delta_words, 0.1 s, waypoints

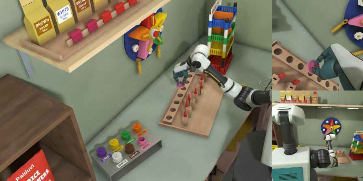R 134 1069 1303, 1 100 2, -93 0 37, 2, tips 15 35 124, 16 59 125, 7 45 63, -10 42 56, -22 42 51. Base. Camera 1250, -7 65 76, 99 10 0

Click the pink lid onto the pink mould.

R left 110 up 2 near 69 cw 20 close 1t501513495i502488496m500500500r501500500l501499501 B500500500
